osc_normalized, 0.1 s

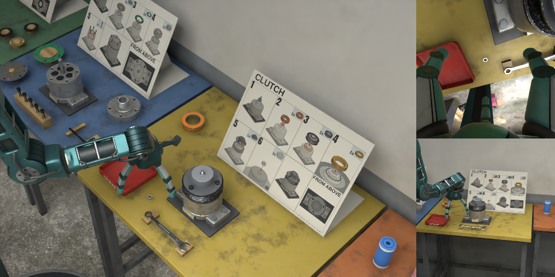R 423 96 904, 0 0 -100, -23 -97 0, 148, tips 0 -82 153, 72 41 153, -72 41 153. Camera 443 -976 2177, 10 69 -72, 99 -14 0

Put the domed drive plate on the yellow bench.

[0.002, -0.001, 0.134, 0.000, 0.000, -0.056, -0.72, 0.000, 0.000, 0.000, -0.006, -0.004, 0.001, 0.011, -0.009, 0.001]
